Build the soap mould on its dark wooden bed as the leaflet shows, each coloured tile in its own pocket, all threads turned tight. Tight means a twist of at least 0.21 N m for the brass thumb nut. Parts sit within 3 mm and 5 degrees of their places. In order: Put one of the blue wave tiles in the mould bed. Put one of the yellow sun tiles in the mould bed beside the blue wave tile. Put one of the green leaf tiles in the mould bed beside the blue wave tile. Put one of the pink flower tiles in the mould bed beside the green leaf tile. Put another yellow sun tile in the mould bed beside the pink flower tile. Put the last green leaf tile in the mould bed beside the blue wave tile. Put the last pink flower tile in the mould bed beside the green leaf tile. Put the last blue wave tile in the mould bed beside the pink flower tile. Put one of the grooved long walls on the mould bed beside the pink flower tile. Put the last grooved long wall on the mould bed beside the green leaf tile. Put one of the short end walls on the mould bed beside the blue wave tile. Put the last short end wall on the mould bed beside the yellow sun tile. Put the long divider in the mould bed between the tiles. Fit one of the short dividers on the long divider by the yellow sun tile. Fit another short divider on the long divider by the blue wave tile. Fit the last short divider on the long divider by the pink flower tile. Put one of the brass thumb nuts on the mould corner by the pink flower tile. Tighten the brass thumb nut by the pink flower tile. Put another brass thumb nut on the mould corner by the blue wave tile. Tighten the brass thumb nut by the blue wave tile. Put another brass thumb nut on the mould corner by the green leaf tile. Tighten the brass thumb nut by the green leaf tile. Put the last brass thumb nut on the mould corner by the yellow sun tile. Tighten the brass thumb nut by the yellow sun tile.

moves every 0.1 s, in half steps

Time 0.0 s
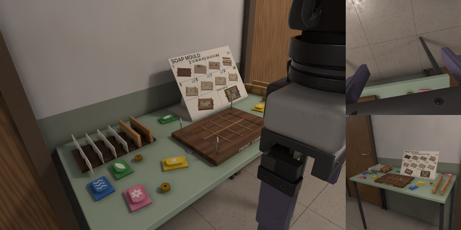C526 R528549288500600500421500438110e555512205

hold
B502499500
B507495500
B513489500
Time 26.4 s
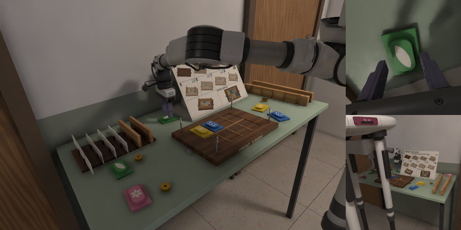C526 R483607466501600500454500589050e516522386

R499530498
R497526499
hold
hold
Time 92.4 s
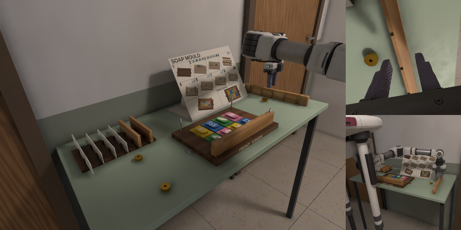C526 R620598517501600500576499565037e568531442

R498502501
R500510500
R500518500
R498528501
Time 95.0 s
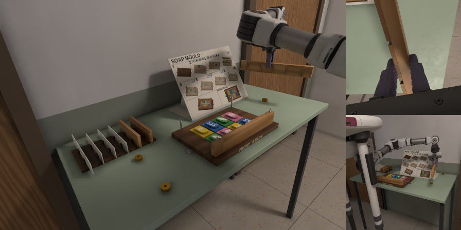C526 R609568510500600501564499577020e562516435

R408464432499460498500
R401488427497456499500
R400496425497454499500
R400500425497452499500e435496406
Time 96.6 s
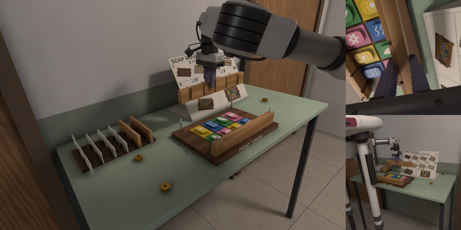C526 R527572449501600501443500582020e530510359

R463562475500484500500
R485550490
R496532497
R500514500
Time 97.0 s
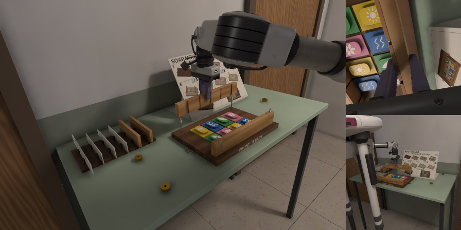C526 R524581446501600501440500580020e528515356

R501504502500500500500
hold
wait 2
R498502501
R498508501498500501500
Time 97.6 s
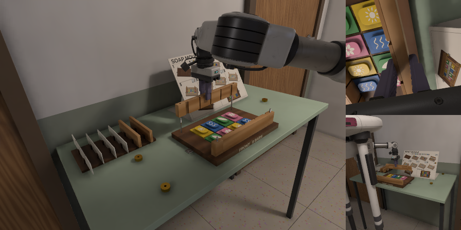C526 R524582447501600501440500580020e528515357

R499510503
R499510503
R498510501
R500510500
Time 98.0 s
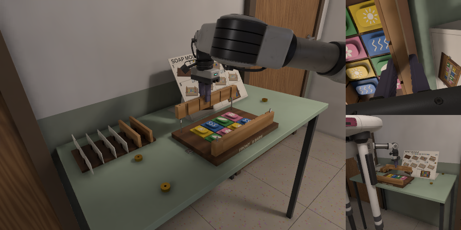C526 R524584447500600500440500580020e528516358

R500510500
R501510502
R500512500
R500512500
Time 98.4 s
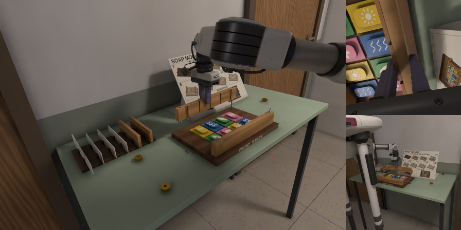C526 R524587447500600500440500580020e528517358

R502510499
R502510499
R500510500
R500510500
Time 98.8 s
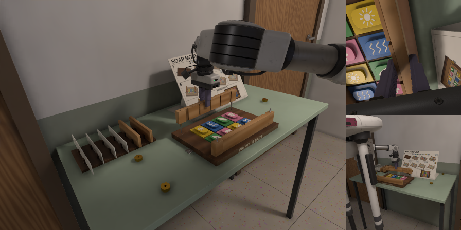C526 R524590447500600500440500580020e527518358

R500510500
R500510500
R500510500
R500510500
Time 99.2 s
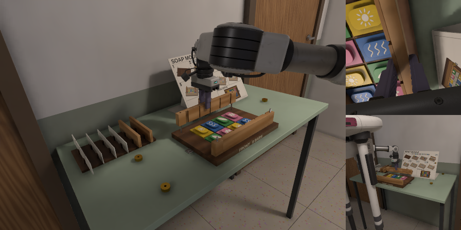C526 R524592447500600500440500580020e527519358

R500512500
R500512500
R500510500
R500508500
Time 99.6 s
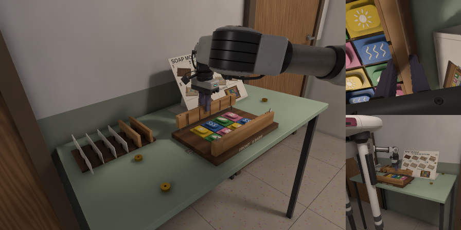C526 R524595447500600500440500580020e527521358

R501510502
R501510502
R500510500
R500510500
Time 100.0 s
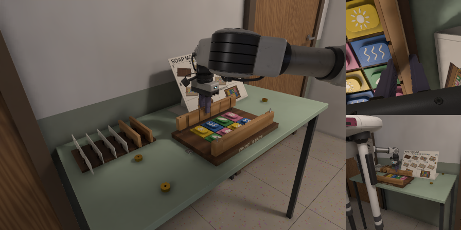C526 R524597447500600500440500580020e527522359

R500512500
R500512500
R500510500
R500510500
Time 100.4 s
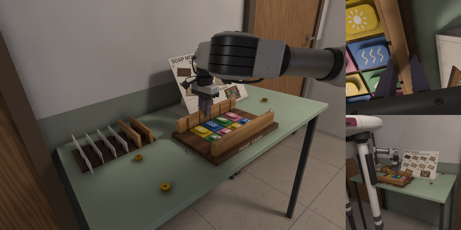C526 R524600447500600500440500580020e526523359

R500510500
R500510500
hold
R500502500500498500500
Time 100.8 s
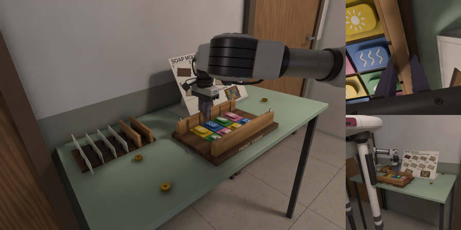C526 R524601447500600500440500580020e526524359

hold
hold
R500500500500500500500
hold
hold
hold
R500498500
hold
hold
hold
R500500500500500500513
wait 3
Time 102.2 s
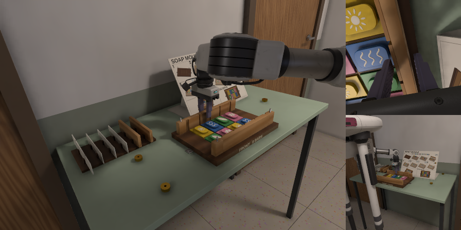C526 R524601447500600500440500580033e526524359

hold
hold
R500488500
R500470500
R500438500
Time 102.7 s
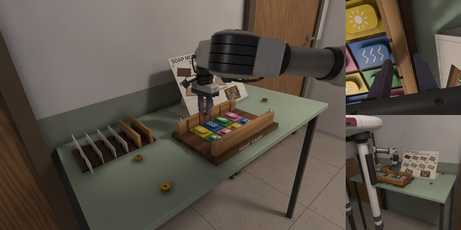C526 R524597447500600500440500580033e527522359

R502414499
R502410499
R502424499
R500446500
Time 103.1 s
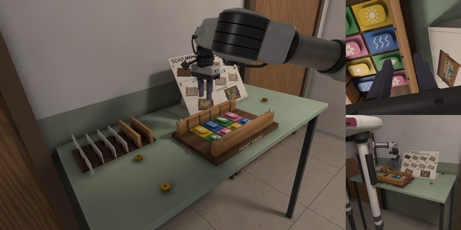C526 R524580447500600500440500580033e529514358

R500466500
R500484500
hold
hold
hold
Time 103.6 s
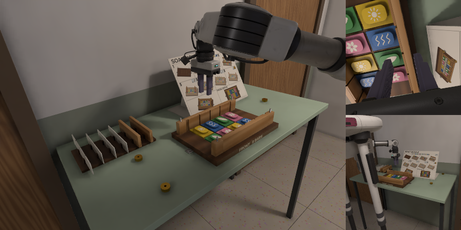C526 R524577447500600500440500580033e529511358

B504501500
B516503500
B532506500
B544508500
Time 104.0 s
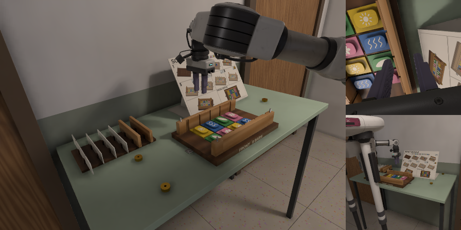C526 R520576451500600500440500580033e525511362

B547509500
B540508500
B526505500
hold
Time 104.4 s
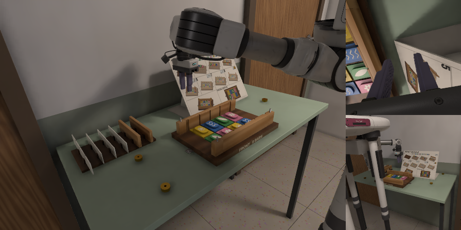C526 R506577463500600499440501580033e512511373

hold
hold
hold
hold
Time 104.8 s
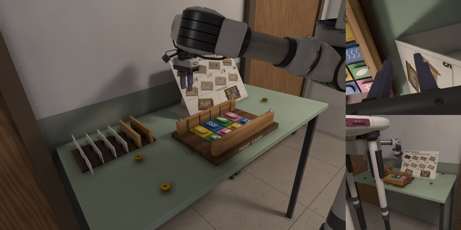C526 R507577462500600500440500580033e512511373

hold
hold
R491502496500508500496
R476506490500520500500
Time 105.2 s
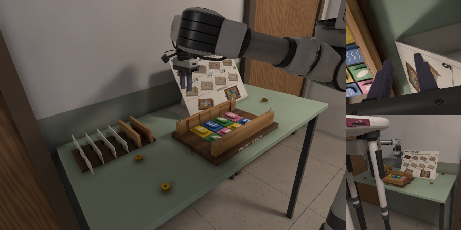C526 R505577462500600500443500582033e512512373

R454510482500538500500
R434514475500554500500
R417518470502566499500
R408520466502574499500
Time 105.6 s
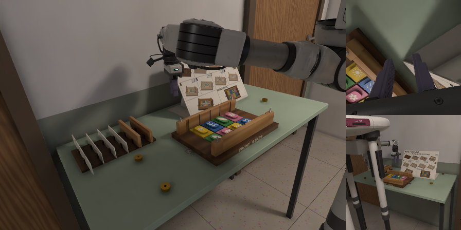C526 R491580457501600500480500598029e511517369

R405522463501578502500
R405522463501580502500
R405520463501580502500
R405522463501580502500
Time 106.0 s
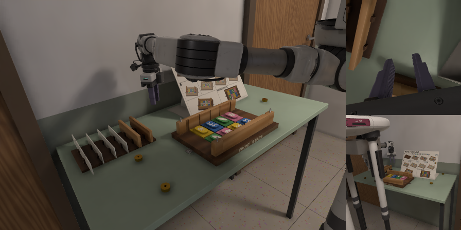C526 R470584449501600500537500593029e509524367

R408524466501578502500
R416528468503572501500
R432536476501558502500
R451542481501542502500
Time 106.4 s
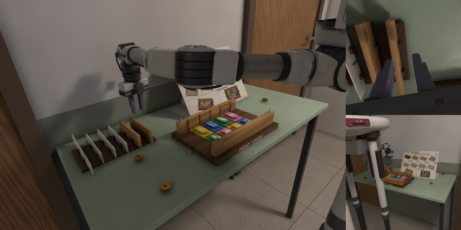C526 R454591443501600500575499566029e508529370

R472536490501524502500
R486528496500510500500
R497516499
R500506500
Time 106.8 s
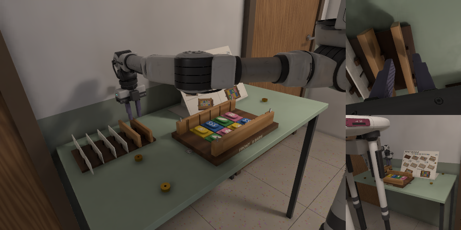C526 R452596442501600500580499560029e508533372

hold
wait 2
R500508500
R498518501
R498526501499500503500
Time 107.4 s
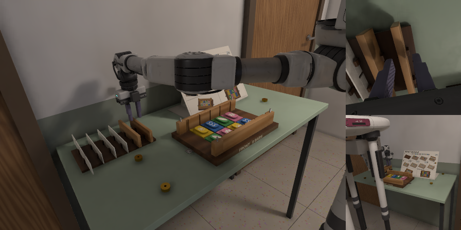C526 R452598442501600500580499560029e508534372

R498530501
R498524501
R498518501
hold
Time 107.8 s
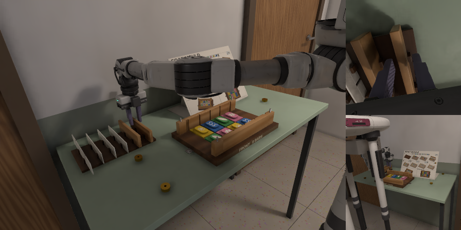C526 R451603442500600500580500560029e508536372

hold
hold
R500500500500500500472
hold
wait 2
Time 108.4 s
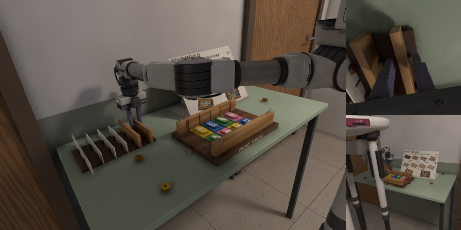C526 R451603442500600500580500560020e508536372

hold
hold
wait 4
R500484500
R502466499
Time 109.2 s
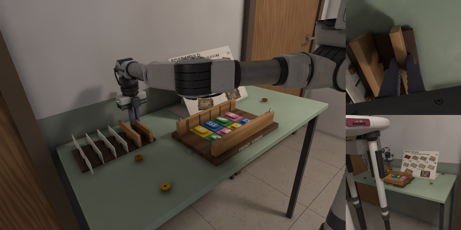C526 R451602442500600500580500560011e508536372

R509434500
R520410503
R549406507
R582424512
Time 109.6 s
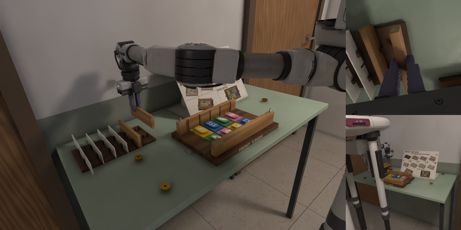C526 R456586443500600500580500560011e509527369

R604452516
R617476518
R622494518
R622498518e506494478
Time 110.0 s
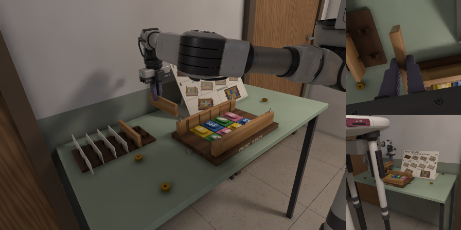C526 R476580446499600500580500561011e511521361

R624500519e504498486
R624502519
R622502520
R622502520
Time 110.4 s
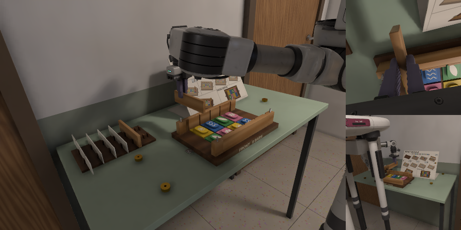C526 R505579450500600501580500561011e512520359

R625502520
R625500520
R624500519
R624502519
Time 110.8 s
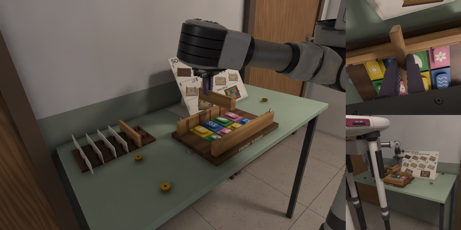C526 R531579453500600501580500561011e511516365

R622504520
R618506520
R600512516e496500568
R579516511e497504557
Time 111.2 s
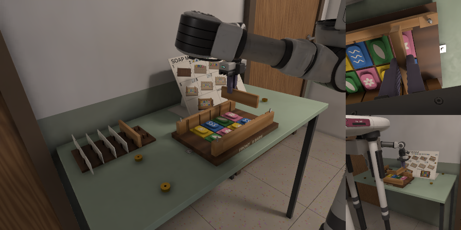C526 R555581457500600500580500561011e511513378

R549520507
R525520504
R508512502
hold
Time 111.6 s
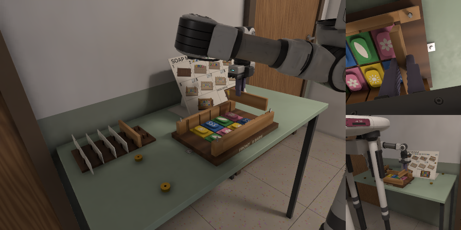C526 R562585458501600500580499561011e511514384

R500500500
hold
hold
R498504501
R498508501
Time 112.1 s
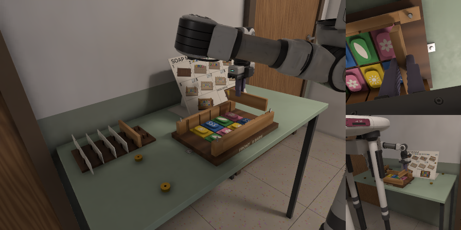C526 R562585458501600501580499561011e510515384

R498512501
R498512501
R498512501
R498510501
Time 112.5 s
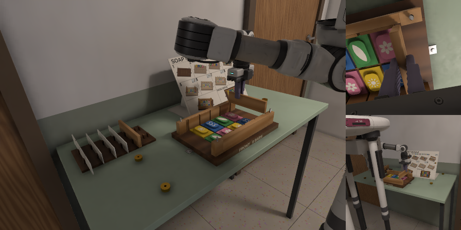C526 R562588458501600501580499561011e510516384

R499512498
R499512498
R500512500
R500510500
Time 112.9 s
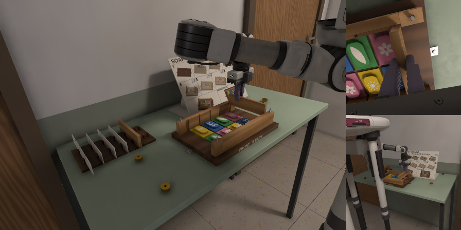C526 R562590458501600501580499560011e510517385

R500510500
R500512500
R500512500
R500512500
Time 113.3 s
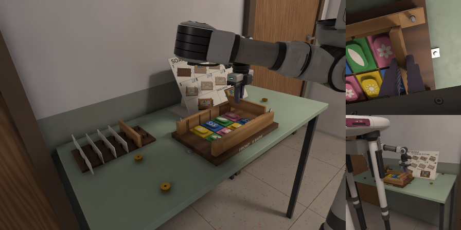C526 R562593458501600501580499560011e510518385

R500512500
R500512500
R500512500
R500510500
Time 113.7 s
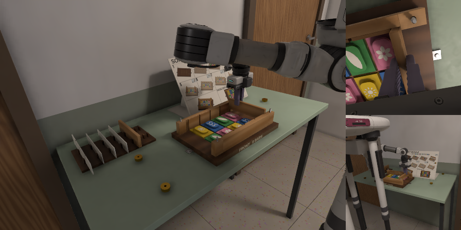C526 R562595458501600501580499560011e509519386

R500510500
R500512500
R500512500
R500512500
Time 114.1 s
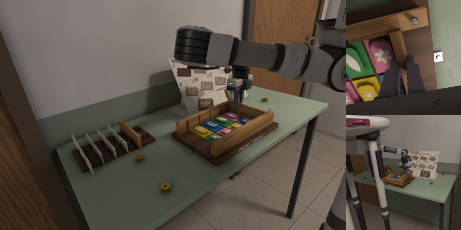C526 R562598458501600501580499560011e509521386

R500510500
R500510500
R500512500
R500512500
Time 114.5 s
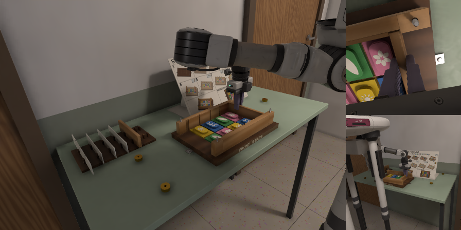C526 R562600458501600501580499560011e509522387

hold
R500500500
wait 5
R500500500500500500513
hold
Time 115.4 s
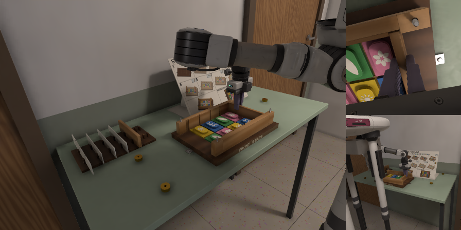C526 R562600458501600501580499560011e509522387

hold
hold
hold
hold
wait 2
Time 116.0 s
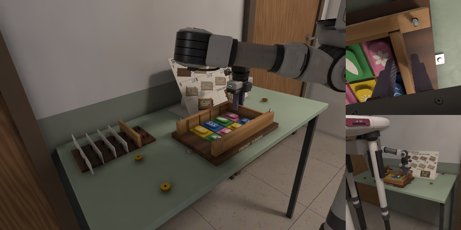C526 R562600458501600501580499560024e509522387

R500484500
R495468498
R467458493
R433456486500500500504
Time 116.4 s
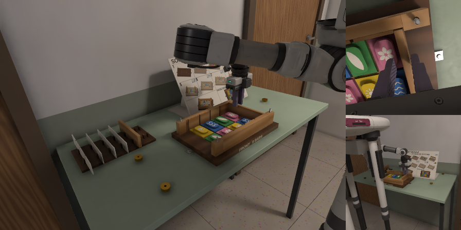C526 R561596458501600501580499560024e509519383

R404468479
R386484476
R379496475
R376500474
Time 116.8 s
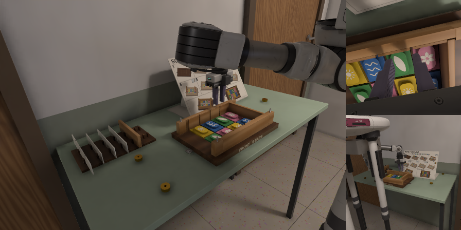C526 R537590453501600501580499560028e511518367

R378500473
R379500475
R379500475
R377500476
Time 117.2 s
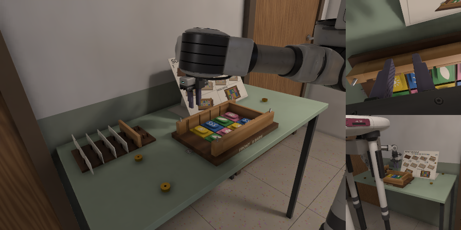C526 R511590448501600501580499560028e512521358

R376500474
R379500475
R380500477500500500500
R380498477
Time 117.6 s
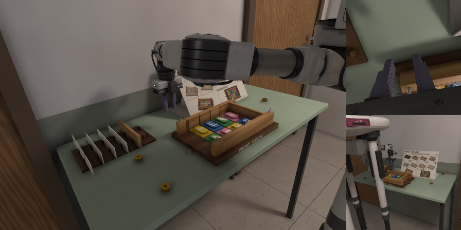C526 R488590443501600501580499560028e512523357

R379500475
R379500475
R381504479
R385506481
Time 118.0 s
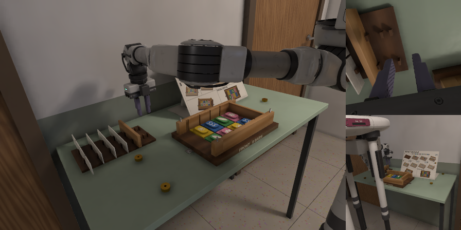C526 R459590438501600500580499560028e510526363

R402514483501500502500
R422520486
R451524493
R477520499
